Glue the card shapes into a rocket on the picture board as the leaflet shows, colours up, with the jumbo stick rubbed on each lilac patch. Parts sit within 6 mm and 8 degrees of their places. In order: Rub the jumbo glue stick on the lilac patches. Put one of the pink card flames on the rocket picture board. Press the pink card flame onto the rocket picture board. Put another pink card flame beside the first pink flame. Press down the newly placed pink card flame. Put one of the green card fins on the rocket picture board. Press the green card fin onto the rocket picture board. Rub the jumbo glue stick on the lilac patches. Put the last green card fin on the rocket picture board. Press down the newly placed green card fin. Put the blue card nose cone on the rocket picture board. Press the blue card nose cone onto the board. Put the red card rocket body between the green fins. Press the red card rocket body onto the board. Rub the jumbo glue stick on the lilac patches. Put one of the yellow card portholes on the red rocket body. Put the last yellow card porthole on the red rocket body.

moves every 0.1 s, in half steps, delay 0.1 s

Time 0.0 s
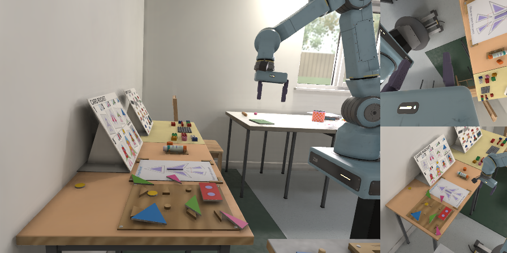C511 R564513467495599484401496511072e636421480

hold
B504500500
B514500500
B529501500
B542501500
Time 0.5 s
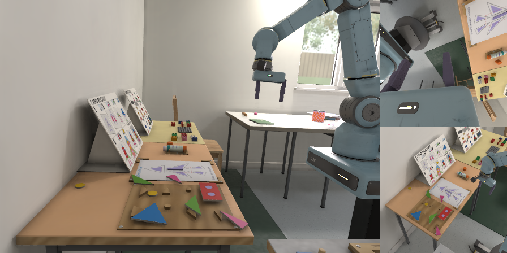C511 R560512467494598484401496511072e634420479

B552501500
B556501500
B558501500
B556502499
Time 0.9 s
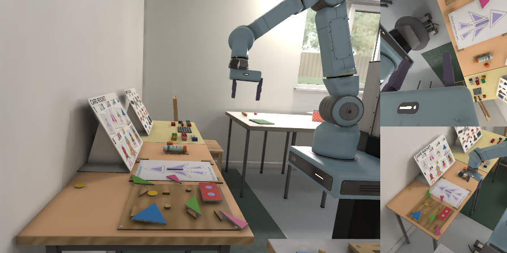C511 R534513465495599484401496511072e607421477

B551501499
B542500500
B529501500
B514501500
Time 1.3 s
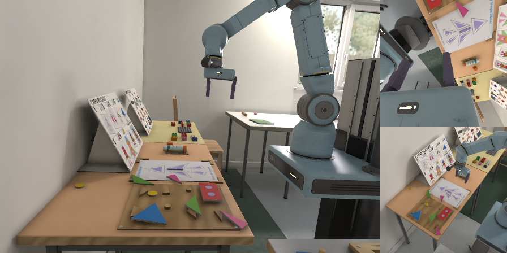C511 R516513464495599484401497511072e591421476

hold
hold
hold
hold
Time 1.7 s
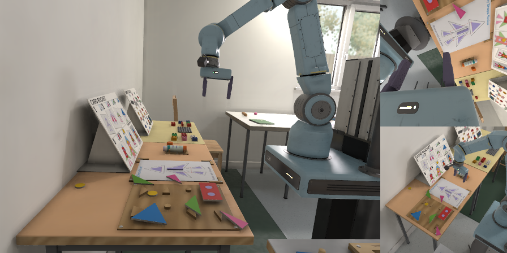C511 R515513463495599484401496511072e587421476

hold
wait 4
R500498500e506508499
Re508514499
Re510516500
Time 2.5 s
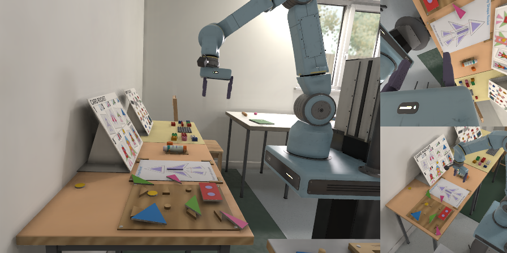C511 R515513463495599484401496511072e588421476

Re510518500
Re511520499
Re511522499
Re513524500
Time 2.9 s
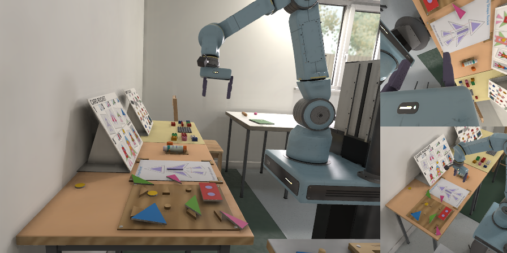C511 R515512463495599484401496511072e590425476

Re513528500
Re514532498
Re514534498
Re514536498
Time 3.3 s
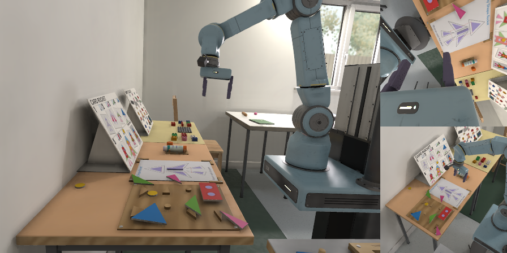C511 R515512463495599484401496511072e593431476

Re513538500
Re513540500
Re511540499
Re510540498
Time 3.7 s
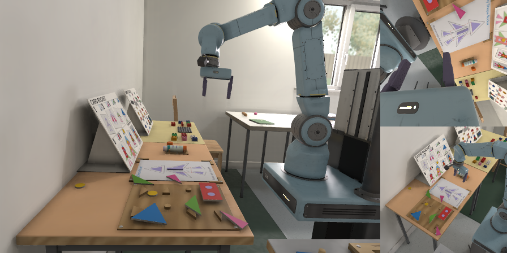C511 R515512463495598484401496511072e596439476

Re508540499
Re507540501
R499500502e506540499
Re506540499
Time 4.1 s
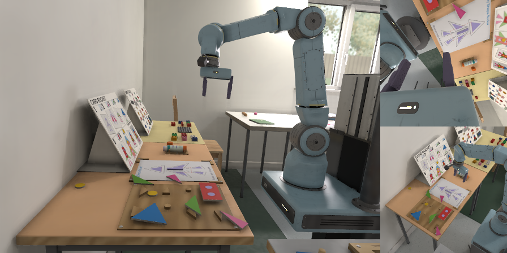C511 R515512463495599484401496511072e598448475

Re504540501
Re503540500
Re503540500
Re500540500
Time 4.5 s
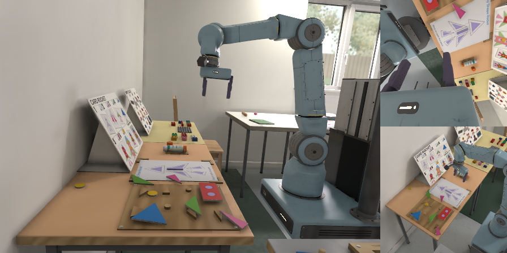C511 R515512463495599484401496511072e599456475

Re500540500
Re498540499
Re497540500
Re497542500
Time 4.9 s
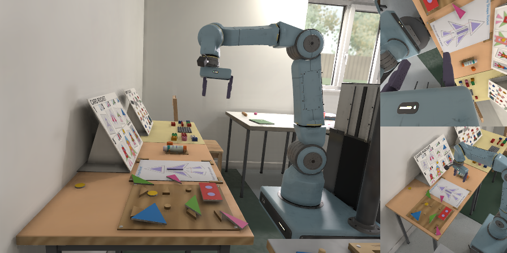C511 R515512463495598484401496511072e599465475

Re494542501
Re494542501
Re493540499
Re493534499
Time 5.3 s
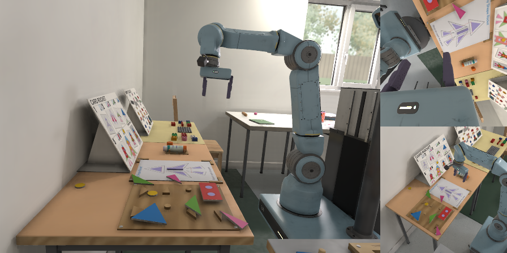C511 R515512463495598484401496510072e598474475

R498502499e494528501
Re496522502
Re497518500
Re497516500
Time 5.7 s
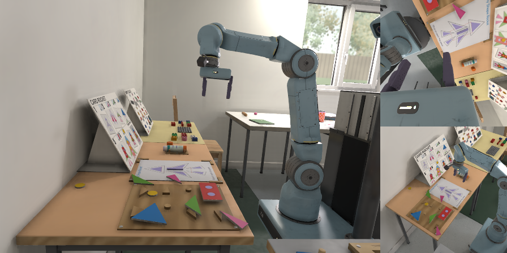C511 R515512463495598484401496510072e597481475

R500502500
hold
Re500506500
hold
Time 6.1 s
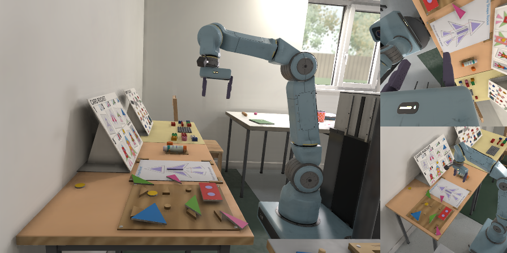C511 R515512463495598484401496510072e596483475

hold
hold
hold
R495498519500506503475
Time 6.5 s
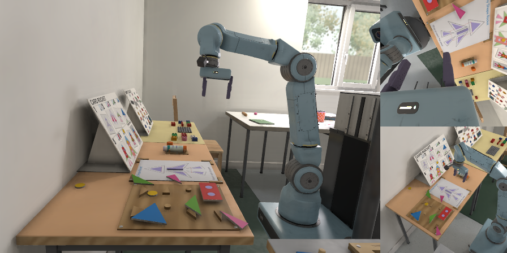C511 R515513463495598484401496510072e596483475

R490498541499512507500
R485516567499524514500
R478536588498538524500
R473552601495550529500
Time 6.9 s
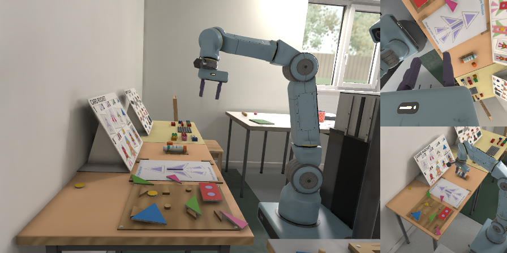C511 R512515474485598484404489524047e598483476

R472560606489554532500
R472566608484556533500
R474566610479556532500
R471570610478554531500
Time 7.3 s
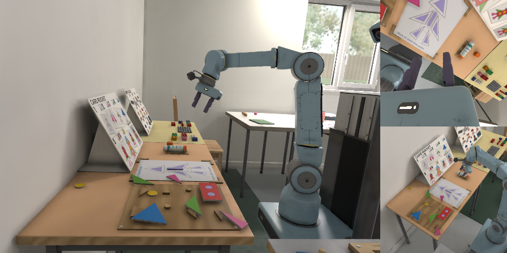C511 R506528496457589487425473561047e605482478

R474574610473552530500
R476572604472548529500
R478568598472542526500
R478570595470538525500
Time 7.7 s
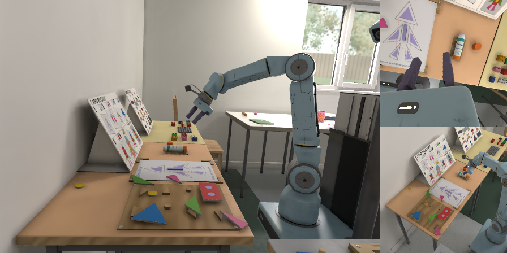C511 R500543519435576491459476588047e601483482

R478574598468536523500
R479574591469532519500
R482570583475526516500
R487556561483516512500
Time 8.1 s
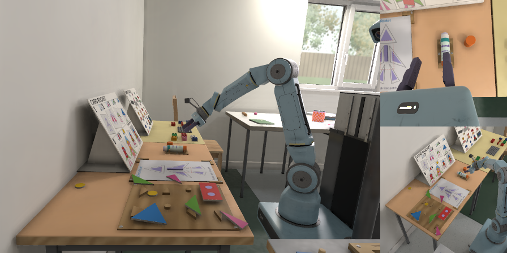C511 R495558539423563493485493599047e589487492

R490544541
R494528521497502503500
hold
hold
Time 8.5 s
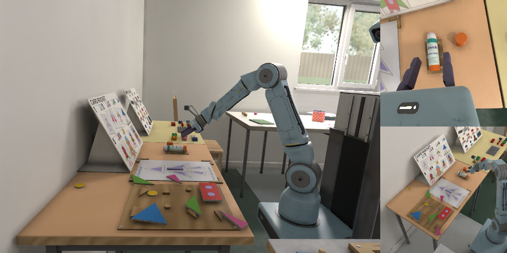C511 R493566547420560493491499600047e581491501

hold
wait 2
R493516492498500499500
R487534484
R482544481
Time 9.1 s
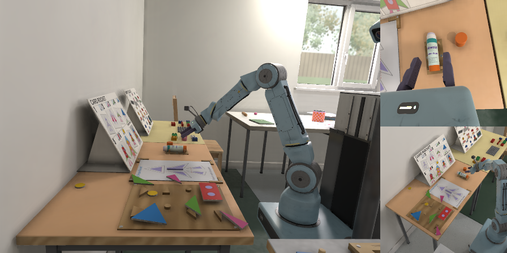C511 R493567546420560493491499600047e581491501

R482544481500502497500
R482540481
R485534483498500499500
R492530491
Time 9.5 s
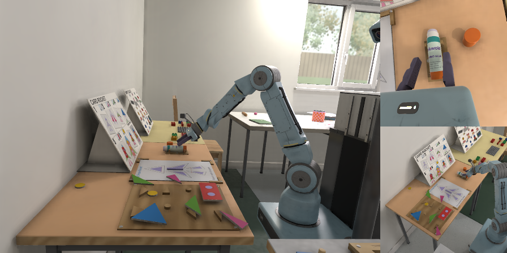C511 R489576542421561493491500600047e576494502

R497526497
R501522496
R502516494
hold
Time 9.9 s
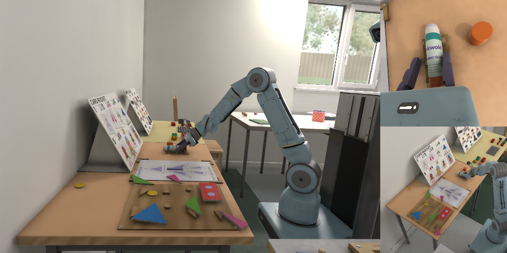C511 R488582540421561493491500600047e573496504

hold
R500500500
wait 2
R500500500500500500460
R500500500500500500460
R500500500500500500460
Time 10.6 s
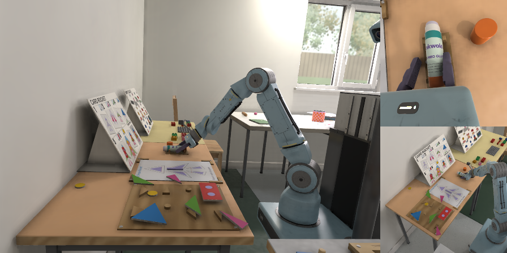C511 R488583540421561493491500600047e572496504

R500500500500500500461
hold
hold
hold
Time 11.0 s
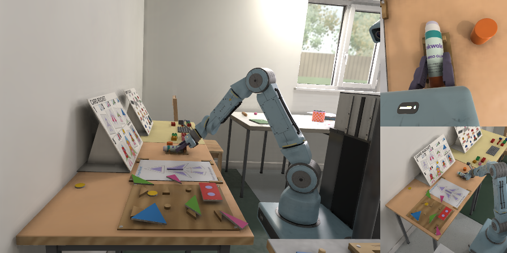C511 R488583540421561493491500600029e572496504

hold
R502498501
R503494503
R503486503
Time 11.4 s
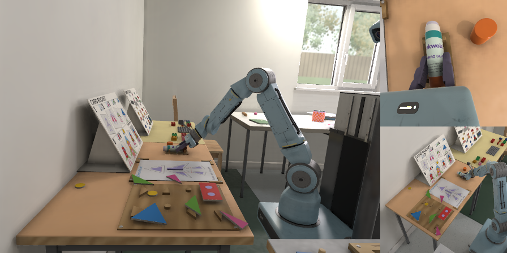C511 R488583540421561493491500600028e572496504

R502476501
R502462491506498499500
R509450476513492500500
R517446457528474500500
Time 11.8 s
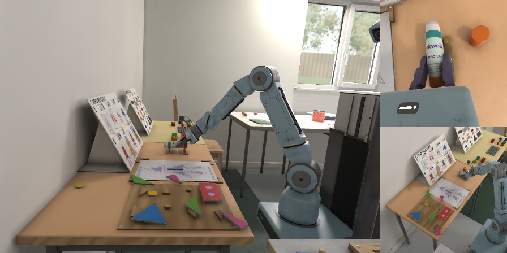C511 R489577539421561494490497599028e575494502

R525454440552452499500
R528466430568436498500
R528476430571432498500
R527482432570430499500
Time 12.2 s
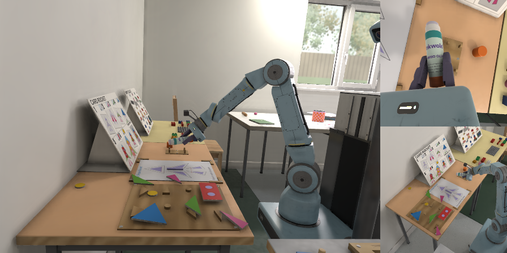C511 R494568526424565491456460580028e586488493

R527486434570428502500
R526490436567428503500
R526492436567428503500
R526492436566426504500
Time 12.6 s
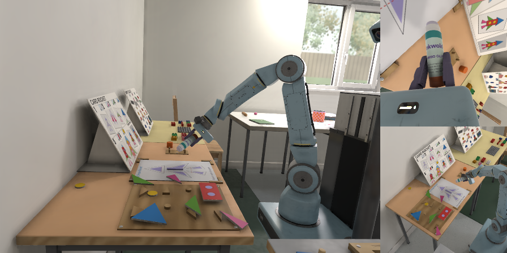C511 R500565512429570487429432518028e595484486

R524494438563424504500
R526496436562424506500
R526496439561424508500
R526496436561422508500
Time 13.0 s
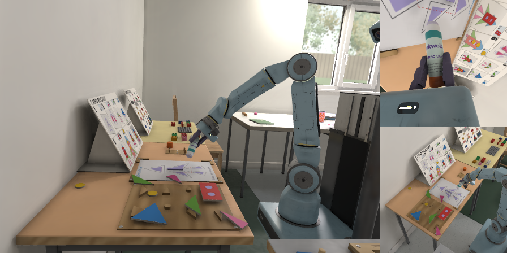C511 R506564498435574483443437447028e602483481

R527500434558420508500
R527502434557420509500
R528504433555418511500
R527504434550424512500
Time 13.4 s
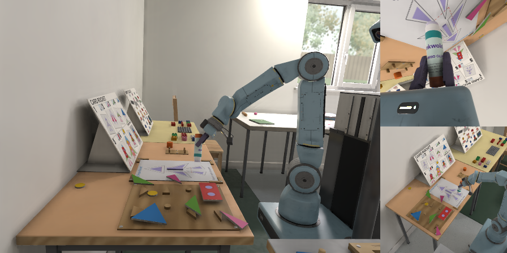C511 R512564484441578479493469405028e609482477

R526506439542432511500
R520510449529450508500
R516516461519470505500
R510514475509486502500
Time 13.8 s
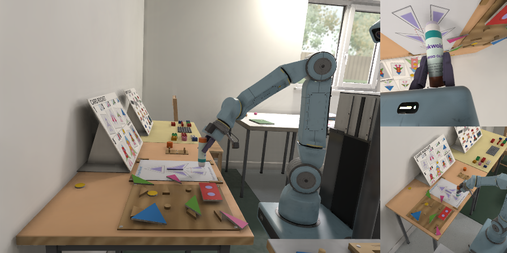C511 R517566472445580476537497407028e613482475

hold
R501502498500498500500
hold
hold
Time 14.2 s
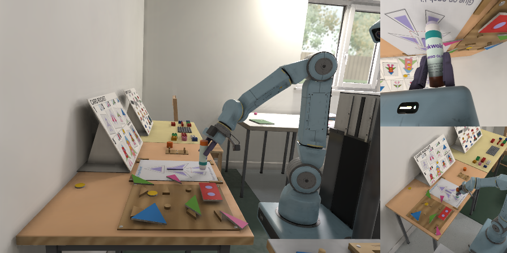C511 R518567469446580476541500409028e613482474

hold
R502502501
R503506500503500503500
R504508498
R503510500504500501500
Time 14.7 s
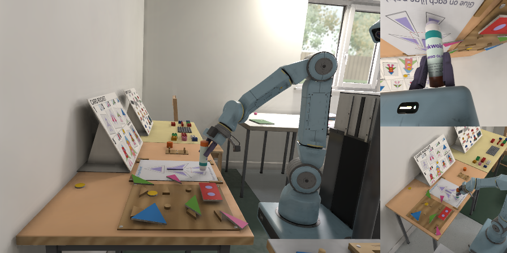C511 R518568469445580476541501409028e613482474

R500512500
R500512500
R500510500
R500510500
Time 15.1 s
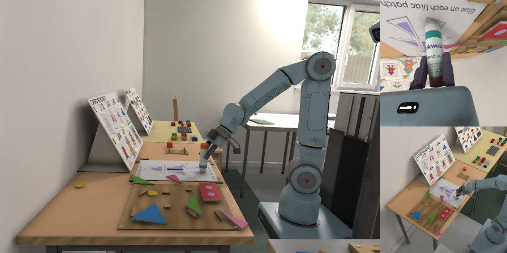C511 R518571469445581478541503409028e612482474

R500512500
R500500500
hold
hold
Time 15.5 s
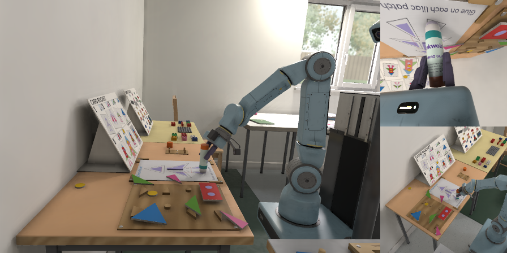C511 R518571469445580478541503409028e612482475

hold
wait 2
R491502498
R480502497
R474502497
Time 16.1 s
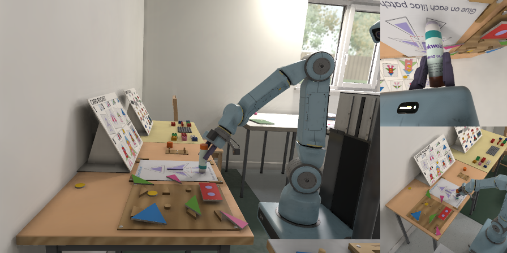C511 R516571469445581478541503409028e610482475

R474502500
R473502502
R477502500
R494502495
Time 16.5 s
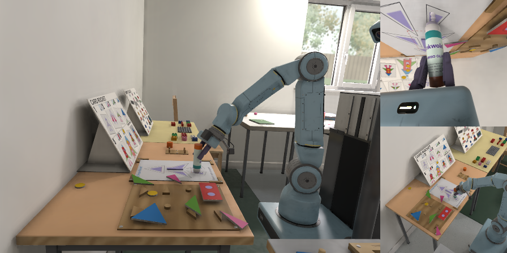C511 R512571469445581478541503409028e606482476

R512502492
R522502489501500498500
R523502490
R523502490
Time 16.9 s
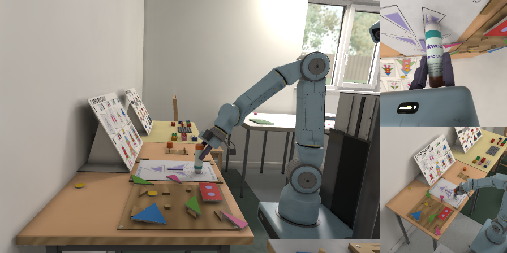C511 R514571467445581478541503409028e607482475

R522500492
R513494493
R505486507
R501486547
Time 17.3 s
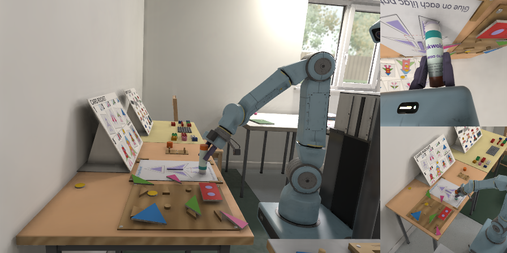C511 R518570466446581478541503409028e612482474

R499494584497500500500
R498506573
R498512544
R501512518
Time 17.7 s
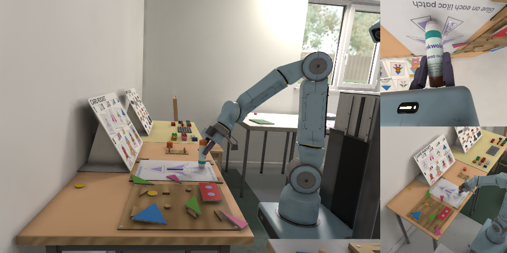C511 R517570480445581477541502409028e611482476

R499508504
R491504498
R480504497
R474504494
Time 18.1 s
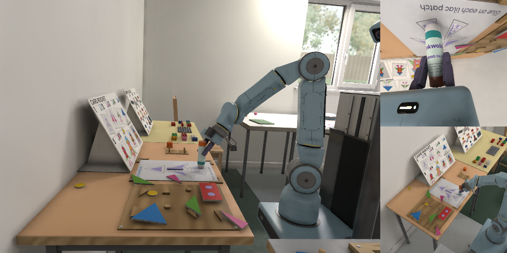C511 R516571481445581477541502409028e609482477

R473504492
R473504492
R477504494
R493504499502500501500
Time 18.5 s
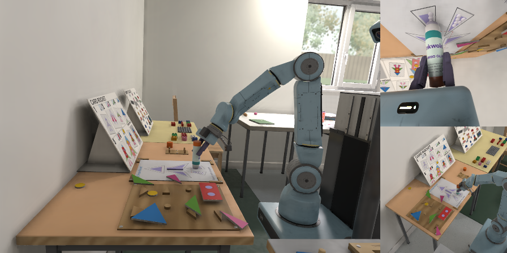C511 R511571480445581477541502409028e604482478

R511504506
R520504511501500498500
R521504512
R521504512501500498500
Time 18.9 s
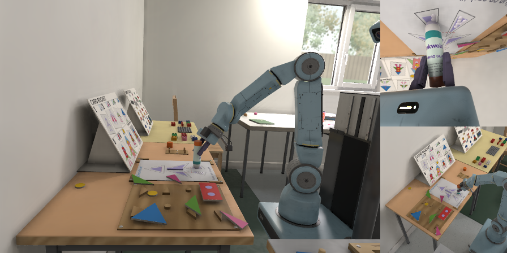C511 R513571481445580478541503409028e605482478

R521502512
R514494508
R496486505
R450488508
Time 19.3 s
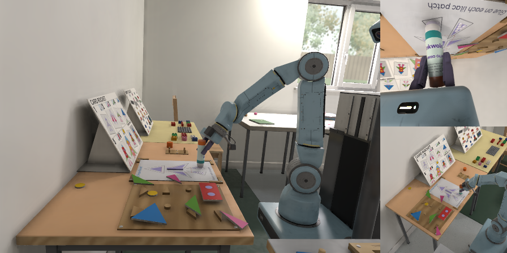C511 R516570483445581478541503409028e608482477

R409496514498500499500
R418508513
R453510508499500502500
R482508503
